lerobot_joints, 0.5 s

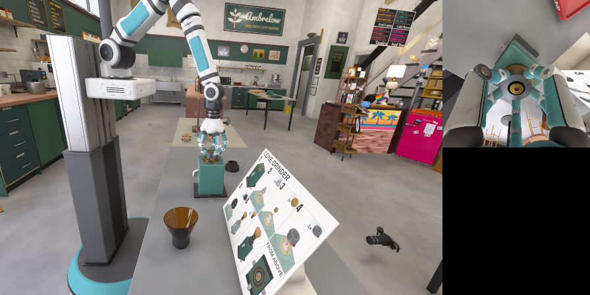R joints 21 43 114 1 23 78, 498 -163 201, 0 0 -100, -16 -99 0, 48, tips 0 -32 146, 32 -10 146, 18 26 146, -19 26 146, -30 -9 146. Torso joints 871. Base. Camera 497 -1013 521, 5 94 -33, 100 -3 6
{"j1.pos": 20.6, "j2.pos": 43.0, "j3.pos": 113.8, "j4.pos": 0.6, "j5.pos": 23.0, "j6.pos": 78.0, "grip.pos": 31, "thumb_x.pos": 0.0, "thumb_y.pos": -32.0, "thumb_z.pos": 146.0, "index_x.pos": 32.5, "index_y.pos": -10.0, "index_z.pos": 146.4, "middle_x.pos": 18.2, "middle_y.pos": 26.2, "middle_z.pos": 146.1, "ring_x.pos": -19.4, "ring_y.pos": 26.3, "ring_z.pos": 146.5, "little_x.pos": -30.5, "little_y.pos": -9.0, "little_z.pos": 146.1, "t1.pos": 870.7, "forward.pos": 0.0, "left.pos": 0.0, "turn_left.pos": 0.0}

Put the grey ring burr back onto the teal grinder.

{"j1.pos": 20.7, "j2.pos": 44.5, "j3.pos": 113.2, "j4.pos": 0.7, "j5.pos": 22.0, "j6.pos": 77.9, "grip.pos": 21, "thumb_x.pos": 0.0, "thumb_y.pos": -12.7, "thumb_z.pos": 137.3, "index_x.pos": 6.4, "index_y.pos": 0.7, "index_z.pos": 132.4, "middle_x.pos": 1.8, "middle_y.pos": 4.7, "middle_z.pos": 133.0, "ring_x.pos": 0.4, "ring_y.pos": 5.1, "ring_z.pos": 132.5, "little_x.pos": -3.5, "little_y.pos": -2.8, "little_z.pos": 133.0, "t1.pos": 870.7, "forward.pos": -0.1, "left.pos": 0.0, "turn_left.pos": 0.0}
